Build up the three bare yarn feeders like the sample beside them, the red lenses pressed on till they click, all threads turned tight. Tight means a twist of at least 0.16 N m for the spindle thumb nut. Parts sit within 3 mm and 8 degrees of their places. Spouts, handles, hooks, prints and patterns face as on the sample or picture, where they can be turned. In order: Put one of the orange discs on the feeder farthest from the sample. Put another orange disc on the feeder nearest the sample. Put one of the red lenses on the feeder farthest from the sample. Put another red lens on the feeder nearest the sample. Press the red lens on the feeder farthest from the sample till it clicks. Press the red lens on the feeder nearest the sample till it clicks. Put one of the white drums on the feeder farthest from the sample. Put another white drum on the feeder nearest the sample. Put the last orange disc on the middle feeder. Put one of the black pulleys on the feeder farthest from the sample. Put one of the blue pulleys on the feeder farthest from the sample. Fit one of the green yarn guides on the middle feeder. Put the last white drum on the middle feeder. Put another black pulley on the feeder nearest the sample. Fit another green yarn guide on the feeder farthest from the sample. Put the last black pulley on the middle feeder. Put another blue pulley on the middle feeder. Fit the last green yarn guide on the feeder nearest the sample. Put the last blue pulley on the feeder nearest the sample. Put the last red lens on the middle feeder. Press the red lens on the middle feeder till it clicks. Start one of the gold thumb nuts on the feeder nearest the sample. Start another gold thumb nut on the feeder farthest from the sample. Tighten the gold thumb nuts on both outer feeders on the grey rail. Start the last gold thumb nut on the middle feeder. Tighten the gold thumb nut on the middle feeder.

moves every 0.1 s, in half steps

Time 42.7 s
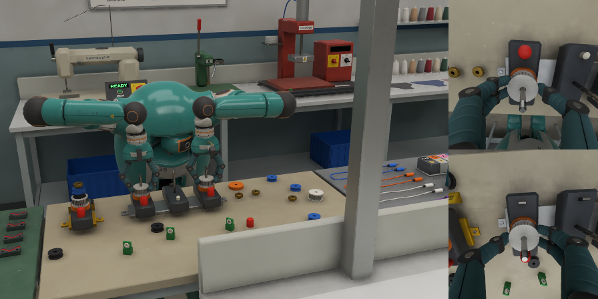C519 R433652600500600499596500529042t500470645i512529646m488528646e358593609 L482652616500600500404500471041t500530645i512472646m488471647e548600652

Rt500498500i500502500m500502500 Lt500502500i500498500m500498500
Rt500497500i500503500m500503500 Lt500503500i500497500m500497500
Rt500496500i500504500m500504500 Lt500504500i500496500m500496500
R500494500t500494500i500506500m500506500 L500496500t500507500i500494500m500494500
R498472499i500504500 L503478504t500505500
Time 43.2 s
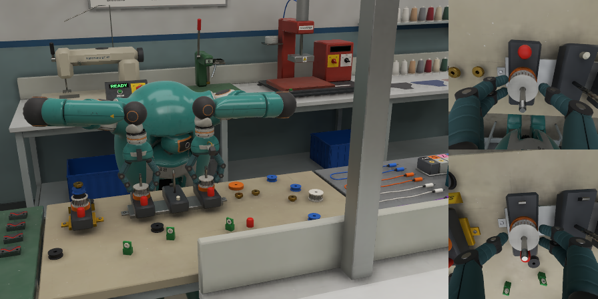C519 R433651600500600500596500529052t500465645i512534646m488533646e358593609 L482652616500600500404500471052t500535645i512467646m488466647e548600652

R496446500 L507460508i500496500m500496500
R482424500 L518456522t500504500i500495500m500495500
R462414500 L528464538
R436426500e450474536 L543488554
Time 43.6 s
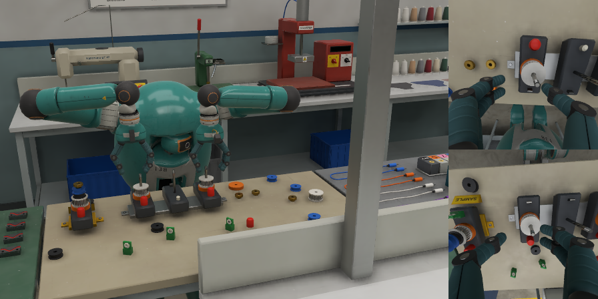C519 R426635599500600499596500528055t500463645i512535646m488535646e355588612 L487644622500600500404500471061t500539645i512462646m488462647e551596656

R414444499e434482546 L553512565m500499500
R407462500 L556530569
R411476500 L556538569
R435494497 L555540566e555508575
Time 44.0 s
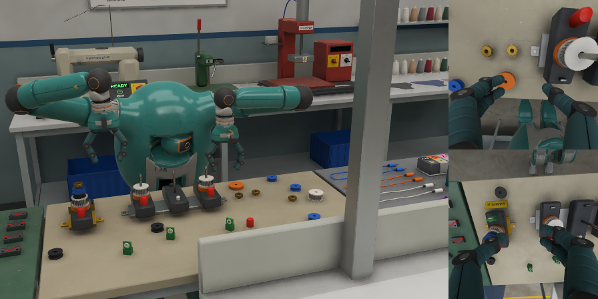C519 R407627599501600499596500528055t500463645i512535646m488535646e340587623 L500650637500600500404500471062t500540645i512461646m488461647e565599670

R461508499 L550540562e545506573
R482510500 L536538544e533506556
L522532524e518510531
L509518509
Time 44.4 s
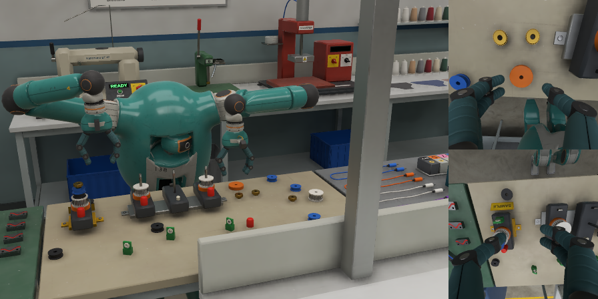C519 R404628599500600499596500528055t500463645i512535646m488535646e335588626 L506657646500600500404500471062t500540645i512461646m488461647e572600682

hold
hold
hold
R493506477t500501500 L500520500
R486512451t500505499i500496500m500496500 L500538500
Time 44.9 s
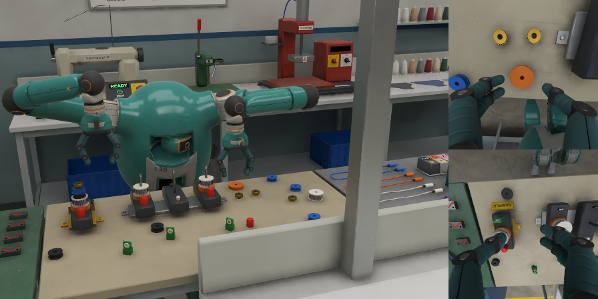C519 R403629597500600499596500528055t500463645i512535646m488535646e336588626 L507660646500600500404500471062t500540645i512461646m488461647e572601682

R481520429t500503500i500497500m500497500 L500544500
R475524413t500504500i500497500m500497500 L500540500
R473528405t500510498i500492499m500492499 L502530501
R473526405t500502500i500498500m500499500 L500516500t500496500i500504500m500504500
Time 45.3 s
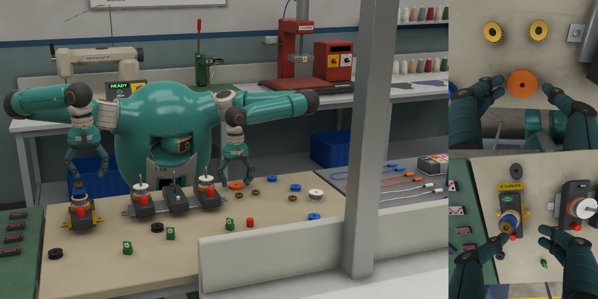C519 R398634579500600500596500528046t500469645i512531646m488532646e338591622 L507668646500600500404500471062t500540645i512461646m488461647e573606681

R473526405t500508499i500493500m500494500e526506477 L500508500t500488500i500512500m500512500
R473526405t500496501i500502501m500502501 Lt500496500i500503500m500503500
R474524403 L500502500t500498500i500502500m500502500
R475528404t500495501 Lt500498500i500501500m500502500
